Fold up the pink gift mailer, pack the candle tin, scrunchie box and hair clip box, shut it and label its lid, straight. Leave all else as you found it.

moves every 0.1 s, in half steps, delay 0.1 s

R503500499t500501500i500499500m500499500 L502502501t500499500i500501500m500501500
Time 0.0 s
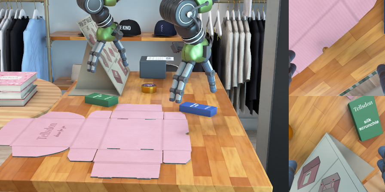C516 R470574625500600500424500435126t500425646i512574647m488574647e530489649 L536574533500600500576500565126t500575645i512426647m488426647e590478557

R531508462496472503500t500509500i500491500m500491500 L497502496494484504500t500491500i500509500m500509500
R576518403491430509500t500512500i500488500m500488500 L492502489483462508500t500488500i500512500m500512500
R625522360489392515500t500511500i500489500m500489500 L489500486475440510500t500489500i500511500m500511500
R658518346491370515500t500510499i500490499m500490499 L493494486474428512500t500489500i500511500m500511500
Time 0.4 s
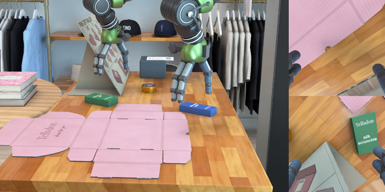C516 R476576616498600497440496420112t500435646i512564647m488564647e534491647 L534574532498600494568505574113t500566646i512436647m488436647e592480558

R678508365493362514500t500511500i500489500m500489500 L501488494479422512500t500489500i500511500m500511500
R687500389496360514500t500511500i500489500m500489500 L505480503483420512500t500489500i500511500m500511500
R688488418500360513500t500512500i500488500m500488500 L511474514490420513500t500489500i500511500m500511500
R687478444505362513500t500511500i500489500m500489500 L516468523495420511500t500489500i500511500m500511500
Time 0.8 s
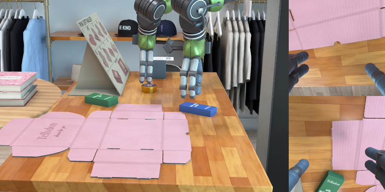C516 R505577594495599490516491402088t500447646i512552647m488552647e558500648 L534572531498598481528519594088t500553646i512448647m488448647e602489563

R682466470510362516500t500511500i500489500m500489500 L522462533501420512500t500489500i500511500m500511500
R674456491514364518500t500511500i500488500m500488500 L526456539507422510500t500489500i500512500m500512500
R662442512516364523500t500512500i500488500m500488500 L531450548511424510500t500489500i500511500m500511500
R648430527519366526500t500512500i500488500m500488500 L534444555516424508500t500493499i500505499m500505499
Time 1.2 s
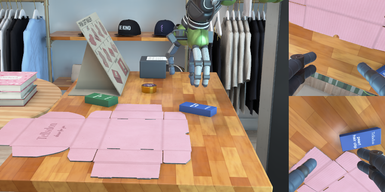C516 R535571588492599492582502443062t500460646i512539647m488539647e574504663 L537565536501598481482519597063t500541646i512461647m488461647e615496569

R631418541520368533500t500512500i500488500m500488500 L538438566523426508500t500497500i500503500m500503500
R611406550520372538500t500512500i500488500m500488500 L539432573529428509500t500494499i500505499m500505499
R581418544513398533500t500505499i500496499m500496499 L532444564525444507500t500486497i500511498m500511498
R545448527509440519500t500513496i500490497m500490497 L519466540516466503500t500495500i500503500m500503500
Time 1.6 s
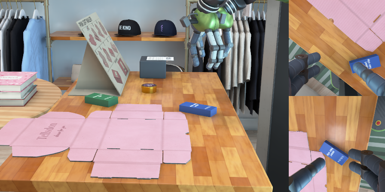C516 R557557595478597493596523516034t500474646i512525647m488525647e574503685 L543554547501600494443505582050t500533645i512467646m488467646e627501576

R517480510503474508500t500503499i500497499m500497499 Lt500503501i500498501m500498501
Rt500511497i500491498m500491498
Rt500497502i500500502m500500502
Rt500505499i500497500m500497500 Li500499500m500499500
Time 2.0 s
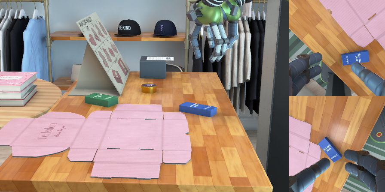C516 R560552597474596490590528534019t500482643i512519645m488519645e571501692 L545551550501600499435501576048t500533646i512468647m488468647e632502578

Rt500495502i500503501m500503501 L504500502
hold
R505502504
R505504504
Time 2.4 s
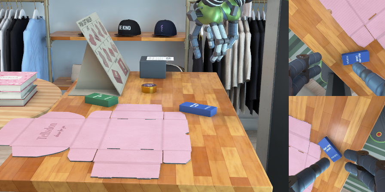C516 R560552597474596490590528534024t500479645i512520646m488520646e571501692 L545551550501600499435501576049t500534646i512467647m488467647e632502578

hold
R504504502 L500502500
hold
hold
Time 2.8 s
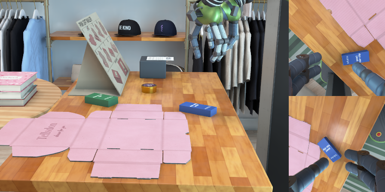C516 R561552597474596490590528534025t500478645i512521646m488521646e570501692 L545551550501600499435501576049t500534646i512467647m488467647e632502578

hold
B501501499
B503506494
B507513487
B512521479
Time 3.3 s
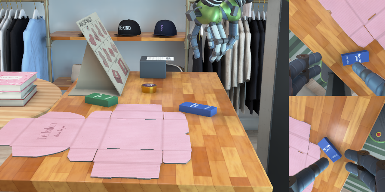C516 R560552597474596490590528533025t500478645i512521646m488521646e571501692 L544551550501600499436501577049t500534646i512467647m488467647e632502577

B517529472
B521535465
B524541459
B527546453
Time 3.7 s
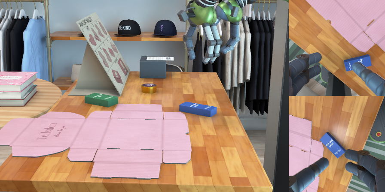C516 R559552588473596493593528524025t500478645i512521646m488521646e577501683 L539551543501600499443501582049t500534646i512467647m488467647e629502564

B530550448
B533553445
B535556442
B537559440
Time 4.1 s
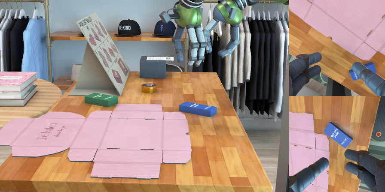C516 R555552574472596497596528509025t500478645i512521646m488521646e588501665 L528551533500600499457501590049t500534646i512467647m488467647e620502540

B537560438
B537560438
B537559439
B536558440
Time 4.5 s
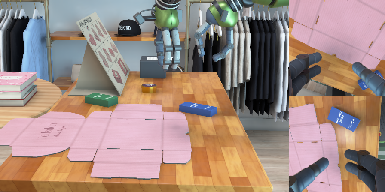C516 R547552557472596503596528492025t500478645i512521646m488521646e596501642 L513551522500600499474501597049t500534646i512467647m488467647e605502513

B534556442
B532552446
B530548451
B526543456
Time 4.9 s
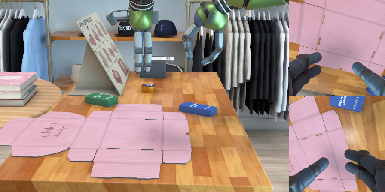C516 R537552545473596507593528476025t500478645i512521646m488521646e600501619 L497551515500600499491501600049t500534646i512467647m488467647e586502490

B522538461
B518532468
B515525475
B511518482
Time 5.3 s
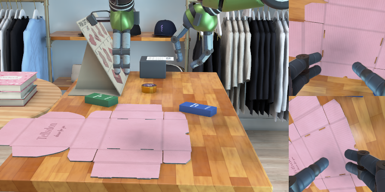C516 R530552537474596510590528466025t500478645i512521646m488521646e601501603 L487551512500600499502501600049t500534646i512467647m488467647e572502477

B506511489
hold
hold
hold
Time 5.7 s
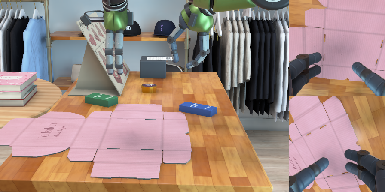C516 R528552535475596511589528463025t500478645i512521646m488521646e600501598 L484551512500600499505501600049t500534646i512467647m488467647e567502473

R502508501e499506497 L502508501e496506500
R499522497e501520498 L498522499e496520500
R499542497e500538500 L499542497e497536501
R501558498e500548500 L501558498e500548500
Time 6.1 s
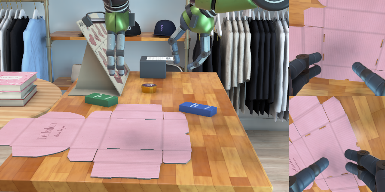C516 R528554536474596511589528463025t500478645i512521646m488521646e600502598 L484553513500600499505501600049t500534646i512467647m488467647e567503473

R502564501e500552500 L503564499e500552500
R504562502e500552500 L504560502e500552500
R504556502e500552500 L504554502e498552499
R503552499e500552500 L502550501e497552501
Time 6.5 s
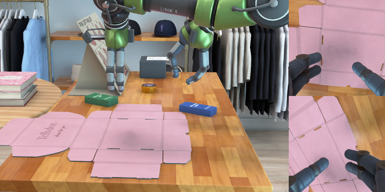C516 R528564536474596511589528463025t500478645i512521646m488521646e600510598 L484563512500600499505501600049t500534646i512467647m488467647e567511473

R501542498e500552500 L501542498e497552501
R501526498e500538500 L501526498e497538501
hold
hold
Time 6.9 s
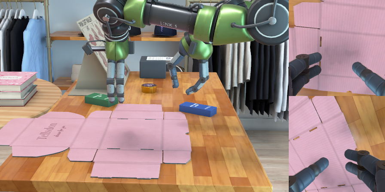C516 R528571536474596511589528463025t500478645i512521646m488521646e600519598 L484569512500600499505501600049t500534646i512467647m488467647e567520473

hold
hold
R509524500502500505500 L503554508
R515548500506500511500 L504604515
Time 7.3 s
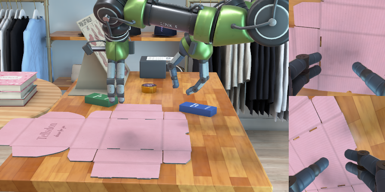C516 R528571536474596511589528463025t500478645i512521646m488521646e600519598 L484570512500600499505501600049t500534646i512467647m488467647e567521473

R520566500508500517500 L507636519
R522570499507500519500 L508634517
R522572499507500519500 L506608511
R522572499507500519500 L506580507
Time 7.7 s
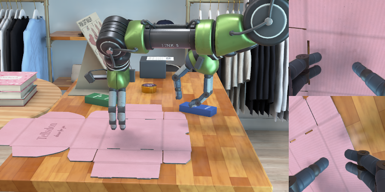C516 R531581536466593514586537464025t500478645i512521646m488521646e598519599 L485590515501600499505501600049t500534646i512467647m488467647e566520474

R522572499508500517500 L503556504
R522568499506500516500 L502542501
R516548499504500511500 L503528499t500501500
hold
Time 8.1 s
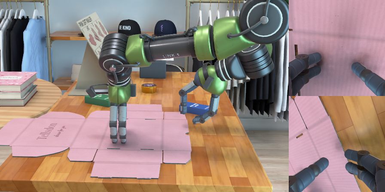C516 R534592536456588518581547466025t500478645i512521646m488521646e595520597 L485598516500600500505500600049t500532645i512467646m488467646e564520475

hold
Lt500502501
Lt500503501
Lm500500501
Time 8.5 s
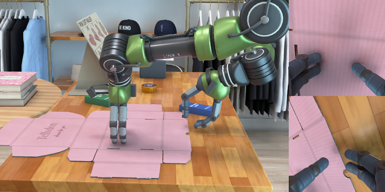C516 R535594536455587518581548466025t500478645i512521646m488521646e594520596 L485598516500600499505501600049t500533645i512467646m488467646e563520475

hold
Li500500501
R494504499 Lt500504502
R491504500
Lt500505502
Lm500500502
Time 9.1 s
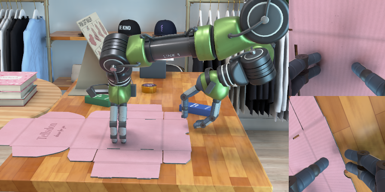C516 R534594536455588518581548466025t500478645i512521646m488521646e594521596 L485598516500600500505500600049t500532645i512467646m488467646e563520475

hold
Lt500506502m500500502
hold
Li500500501
R496510500502502501500
R494520499 Lt500507501
R489524499 L503528499
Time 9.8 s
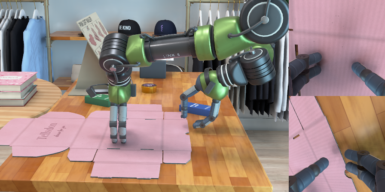C516 R534594536455587519581549466025t500478645i512521646m488521646e594521596 L485598516500600500505500600048t500533646i512467647m488467647e563520475

R482520500 Lm500499501
R475512502 Li500499501
R475504502
R481496502i500501501m500501501 Lt500507502
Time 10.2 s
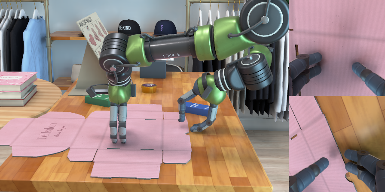C516 R532597536455587519580549466025t500478645i512520646m488520646e594521593 L485598516500600499505501600049t500533645i512468647m488468647e563520475

R488484501
R498482499 Lt500508502m500498501
R512490497m500495500
R519506498m500494499 Li500499500
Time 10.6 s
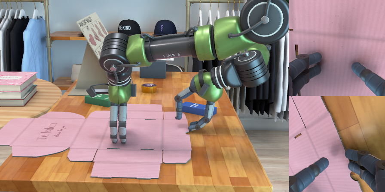C516 R531594536455587519580549466028t500478645i512522647m488525648e594521594 L485598516500600499505501600048t500533646i512467647m488467647e563520475

R513522500m500498499 Lt500509501
R499526502
R484520501m500501500
R475510502
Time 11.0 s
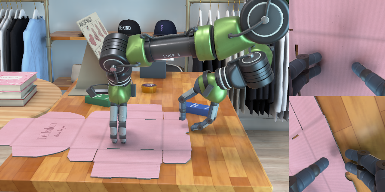C516 R533596536455587520580549466026t500478645i512522647m488520646e594521594 L485598516500600500505500600049t500533645i512467647m488467647e563520475

R475506502 Li500498501m500498501
R479500501 Lt500510502
R484494501
R487486500 Lm500497501
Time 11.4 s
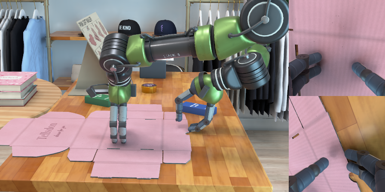C516 R531596536455587519581549466027t500478645i512521647m488523646e594521593 L485598516499600500505500600049t500533645i512467647m488467647e563520475

R490478498m500495500 Lt500511501
R492476498m500492499
R495484497m500490498
Rm500489497 L503528499
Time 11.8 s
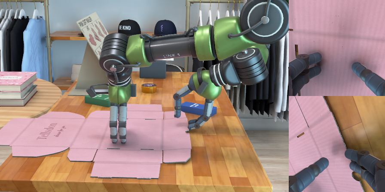C516 R530593536456587520581549466029t500478645i512521647m488528648e595521594 L485598516500600500505500600049t500533645i512467647m488467646e563520475

Rm500488497
Rm500487496 Lt500511501
Rm500486496 Li500497500
R494498499m500485496
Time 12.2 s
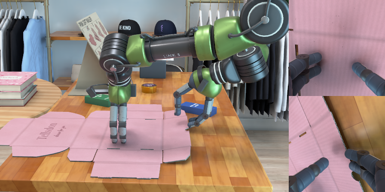C516 R530592536455587520581549466029t500478645i512521647m488527648e595521594 L485598516499600499505501600049t500533645i512468647m488468646e563520475

R492488498m500484496 Lt500511502m500496501
R487476499m500484495 Li500497501
R480464500m500484495 Lt500511502
R471458500m500484494
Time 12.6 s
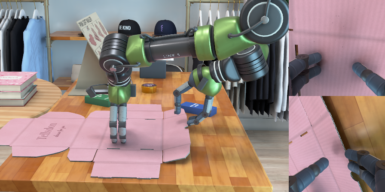C516 R529590536456587520581549466028t500478645i512521647m488524648e595521595 L485598516500600500504500600049t500534645i512467646m488467646e563520475

R461454499499498502500m500484495 Li500497501
R449454500499492502500m500485495
R437460502499484502500
R426470503500478500500
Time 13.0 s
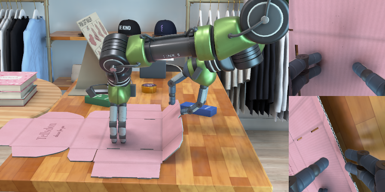C516 R525583536455587519581548468025t500478645i512521647m488519646e597520596 L485598516499600500504500600050t500534645i512467646m488468646e563520475

R418488501498472499500m500490496 Lm500495502
R414506500499468497500m500492497
R419524499498464495500 Lt500512502
R429534500497466492500m500496499
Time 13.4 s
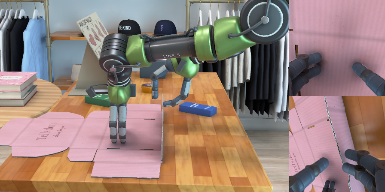C516 R512580536454588512586547480023t500478645i512521647m488514644e600520595 L485598516499600500504500600050t500534645i512467646m488468646e563520475

R445538501498476490500m500499500
R455536501498486490500m500502501 Li500496501
R469528501m500505502
R484518501500500496500m500507503 Lm500494502
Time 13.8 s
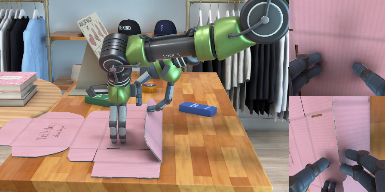C516 R502585536458591504590542493021t500478645i512521647m488511643e601521590 L485598516500600500504500600050t500534646i512467646m488468646e563520475

R508502502499502488500m500508504
R533490500498502481500m500510504
R554490499497500474500m500511504 Lt500511501
R566498496498500471500m500509503
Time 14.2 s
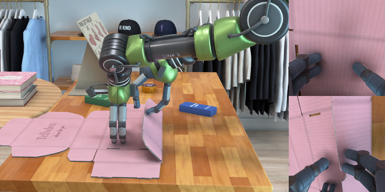C516 R503585536463593503593537493023t500478645i512521647m488516645e601521589 L485598516500600500504500600050t500534646i512467647m488468647e563520475

R577514492499500473500 L505528498498502499500m500493502
R577524487499500478500
R556522489m500498499
R529514494500500491500m500497498 Lt500511501
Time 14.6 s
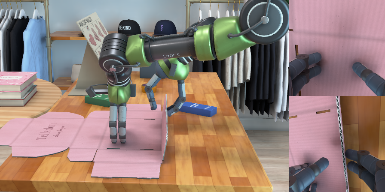C516 R515586535477597502597523493028t500478645i512521647m488524648e603520593 L485598516500600500504500600050t500534646i512467647m488468647e563520475

hold
Rm500498499
Lm500492502
hold
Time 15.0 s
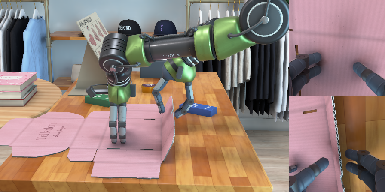C516 R519587534481598502598519493026t500478645i512521647m488521646e603520594 L485598516500600500504500600050t500535646i512467647m488468647e563520475

R500506500498500499500t500505500i500494500m500495500 L502504496t500516500i500490501m500486501
R504508502496498498500 L500460491t500517500i500489501m500485501
L492426479495514502500t500514499m500485500
Rt500505500i500494500m500495500 L482408463489538508500t500497499i500498499m500497499
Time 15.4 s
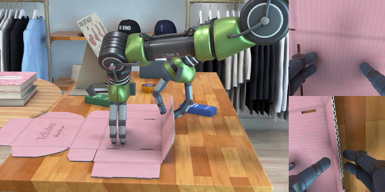C516 R519588534482598501598518493018t500482645i512517647m488518646e604520594 L485595515500600499505501600074t500549646i512459648m488457648e564520474

R504502500500498500500t500505500i500494500m500495500 L477422445484560515500t500490500i500503499m500505499
Ri500494500 L470442431481576518500t500489500i500505499m500508499
Rt500505500i500494500m500495500 L465456424478582518500m500506500
Rt500505500i500494499m500495500 L459462421476584518500
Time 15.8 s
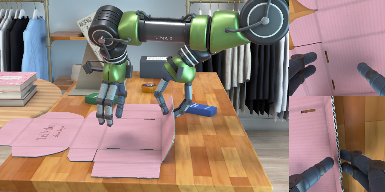C516 R519588534482598501598518494008t500487645i512511647m488513646e604520595 L480582506490599492538511592064t500541646i512461647m488460646e563520474

Rt500505500i500494499m500495500 L459464421476584518500
Rt500505500i500499500m500495500 L459466421475584519500m500501500
Rt500499500m500495500 L461470422476584522500
Rt500505498i500495498m500497498 L461474429477582527500
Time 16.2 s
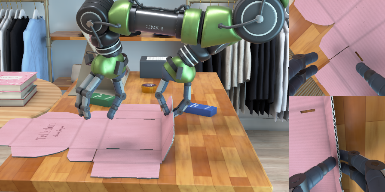C516 R519588534482598501598518494000t500491646i512508647m488509647e604520595 L473576493474596488574528561061t500540645i512462646m488462647e560519473

R502492496500498500500t500513493i500488494m500490495 L459478437481582526500
R497470492500492500500t500522488i500482491m500485492 L457484447487584523500
R493448488499488502500t500523486i500481490m500483491 L452490451493584523500
R490436484499486502500t500522488 L451496459501582527500
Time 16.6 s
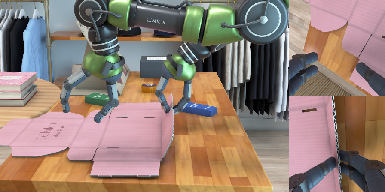C516 R519585534482598500598518496000t500493644i512507646m488507646e604520595 L465571482456590496588544518061t500540645i512462646m488462647e560519471

R488432483500488500500t500521488 L450502466507582532500
R488432483500492500500 L449504472511582534500
R489432482 L448508474512582536500
R488432483 L445508476513582537500
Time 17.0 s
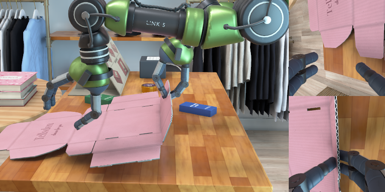C516 R517573531482598499598518502000t500493644i512507646m488506646e604520594 L456571477445580524578559480061t500540645i512462646m488462647e559519469

R488432483 L444510478513582537500
R488432483 L441508479513580537500
R492446485500506500500 L453508482510566531500
R496466489500516500500 L472504489506542520500
